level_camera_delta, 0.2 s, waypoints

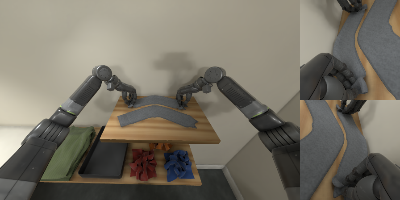R 182 357 456, -1 100 1, -88 -2 47, 0, tips 15 36 126, 21 51 126, 4 50 127, -13 56 121, -28 54 109. L -113 357 471, 1 100 1, -91 2 -42, 5, tips 15 -35 125, 21 -57 125, 4 -53 126, -13 -52 122, -28 -52 110. Base. Head 0 35. Camera 704, 0 58 81, 100 0 0

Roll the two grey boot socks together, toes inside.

R498504501499501501500t501517494i499491496m500496497r500491500l500496500 L502503502500500500495t500493499i500505500m500506499r500505500l501502500 B500500500
